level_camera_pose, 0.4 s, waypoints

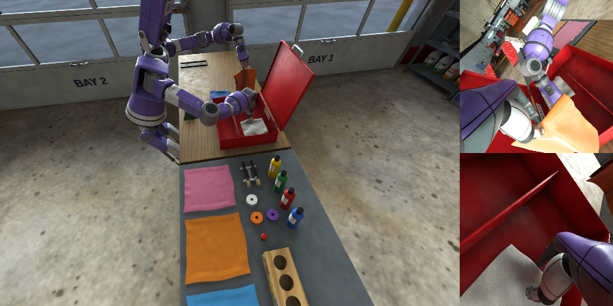R 127 843 998, 30 91 -28, -16 34 93, 15, tips 15 26 124, 15 68 125, 7 43 74, -10 40 66. L 81 591 1194, 25 97 4, -18 0 98, 0, tips 14 -38 124, 17 -54 125, 6 -45 63, -10 -43 55. Base. Camera 1734, -1 76 64, 100 2 0
R532711499530591472484534593015t500500500i500500500m500500500r500500500 L520648548525597504482500598000t500500500i500500500m500500500r500500500 B500500500

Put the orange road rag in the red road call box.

R531708503530591472484534593018t501497501i500503500 Lt501492498i501507498
